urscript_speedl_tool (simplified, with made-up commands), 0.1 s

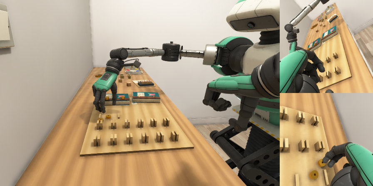R -122 271 619, 1 100 4, -48 4 -87, 61, tips 15 5 125, 24 82 125, 6 80 126, -10 40 66, -21 39 60. L 195 172 344, -8 97 25, 31 26 -92, 23, tips 17 -20 106, 17 -73 107, 6 -43 74, -10 -40 66, -21 -39 59. Base. Camera 330, 1 32 95, 100 -3 0

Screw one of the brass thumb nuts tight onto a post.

right: speedl(in_tool([-0.005, 0.035, -0.001, -0.02, 0.02, 0.62]), a=5)
right: rq_move(135)
right: set_thumb([0.000, 0.026, 0.006])
right: set_index([-0.001, -0.035, 0.000])
right: set_middle([0.000, 0.033, 0.001])
right: set_ring([0.000, 0.000, 0.000])
right: set_little([0.000, 0.000, 0.000])
left: speedl(in_tool([0.000, 0.000, 0.000, 0.00, 0.00, 0.00]), a=5)
left: rq_move(192)
left: set_thumb([0.000, 0.000, 0.000])
left: set_index([0.000, 0.000, 0.000])
left: set_middle([0.000, 0.000, 0.000])
left: set_ring([0.000, 0.000, 0.000])
left: set_little([0.000, 0.000, 0.000])
set_base([0.000, 0.000, 0.00])
